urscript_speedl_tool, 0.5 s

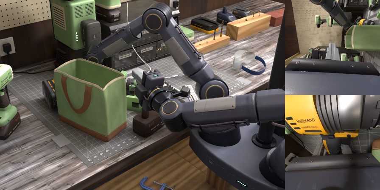R -292 797 1382, -50 83 26, 27 43 -86, 44. L -14 517 982, -46 -8 88, -11 99 4, 0. Camera 839, 1 52 86, 100 -1 0

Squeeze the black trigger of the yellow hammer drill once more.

speedl(in_tool([0.005, 0.008, 0.019, 0.00, 0.00, 0.00]), a=5) # right
rq_move(176) # right
speedl(in_tool([0.000, 0.000, 0.000, 0.00, 0.00, 0.00]), a=5) # left
rq_move(255) # left
